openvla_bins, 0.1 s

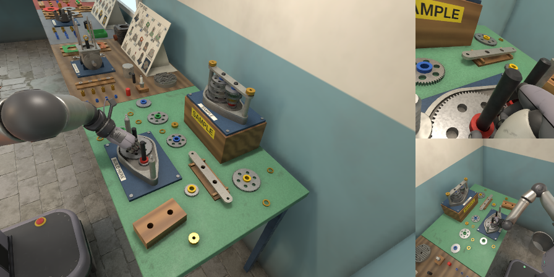R -249 29 820, 14 41 90, 85 42 -32, 12, tips 16 23 91, 14 57 92, 5 38 53, -9 36 47. Base. Camera 636, 10 -74 -67

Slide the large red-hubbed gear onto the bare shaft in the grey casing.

128 128 128 128 128 128 0 128 128 128 128 128 128 128 128 128 128 128 128 128 128 128
